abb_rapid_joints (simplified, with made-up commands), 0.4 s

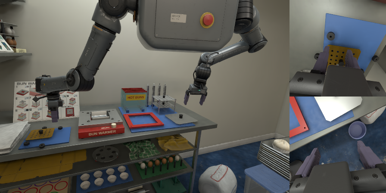R joints 74 56 -119 136 -55 -55 157, 296 -225 217, 34 1 -94, 0 -100 -1, 94. L joints 7 23 51 62 -60 -81 -70, 329 624 92, -1 0 -100, -97 -25 1, 42. Torso joints 674. Base. Camera -614 198 482, 96 -12 -25, -11 -99 5
T_ROB_R: MoveAbsJ [73.6,55.7,-118.8,136.0,-54.5,-54.9,157.2], v10, fine, tool0;
T_ROB_R: g_MoveTo 94.0;
T_ROB_L: MoveAbsJ [7.5,22.9,51.2,62.3,-59.9,-81.2,-70.1], v10, fine, tool0;
T_ROB_L: g_MoveTo 42.0;
Set_torso [674.2];
Set_base [0.0,0.0,0.0];

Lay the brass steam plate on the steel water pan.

T_ROB_R: MoveAbsJ [73.8,55.6,-118.7,136.2,-55.1,-54.8,157.9], v10, fine, tool0;
T_ROB_L: MoveAbsJ [4.6,30.6,53.8,53.1,-57.0,-74.0,-77.5], v300, fine, tool0;
Set_torso [672.7];
Set_base [0.0,0.1,0.0];
